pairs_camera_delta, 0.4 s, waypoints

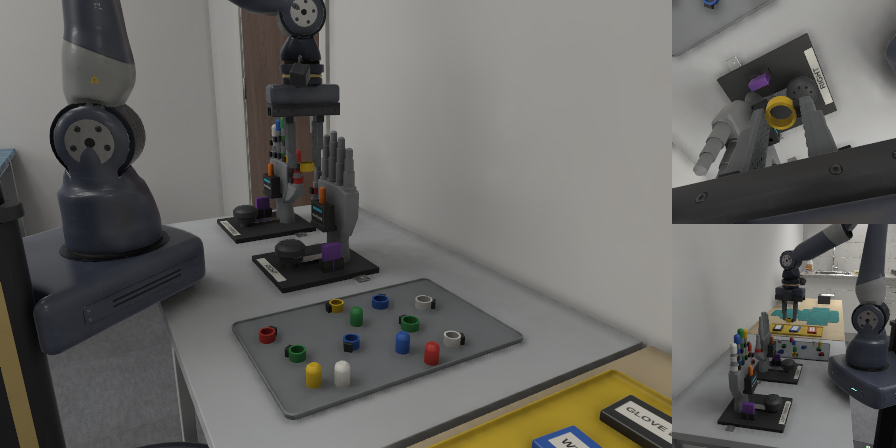R -52 -107 802, 1 95 30, -95 10 -30, 31. Base. Camera 362, 0 -95 -30

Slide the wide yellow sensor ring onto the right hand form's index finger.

position x=+6 y=-82 z=+56 rotation rx=+0.4 ry=-6.1 rz=-1.4 grip=-6 | base forward=+0 left=+0 turn_left=+0.0
